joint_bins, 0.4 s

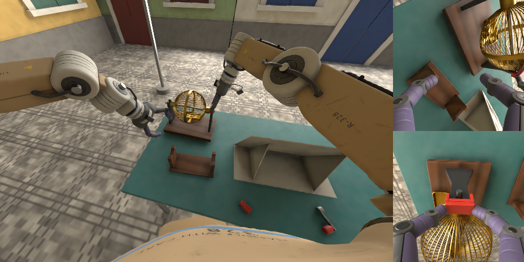R joints 99 -3 -143 21 -46 60 -14, 597 -173 185, 12 28 -95, -91 41 1, 36, tips 0 -25 145, 0 28 146. L joints 100 23 -97 97 -58 -5 -65, 482 62 201, 32 -39 -86, 56 -65 51, 63, tips 0 40 146, 0 -39 147. Torso joints 507. Base. Camera 100 -12 593, 64 -10 -76, -16 -99 0

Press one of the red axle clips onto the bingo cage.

127 128 126 127 130 129 130 43 128 128 128 128 128 128 128 128 128 128 128 128 128 127 128 128 128 128 128 128 128 128 128 128
